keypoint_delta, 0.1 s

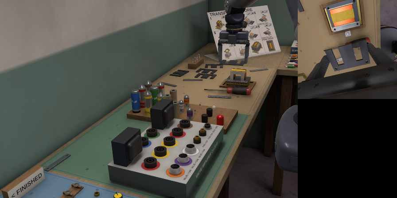R 332 387 1364, -1 100 0, 92 1 -40, 95. Base. Camera 1329, -2 37 93, 100 7 0

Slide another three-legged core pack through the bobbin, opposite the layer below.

R516539517511499504489500501 B500500500
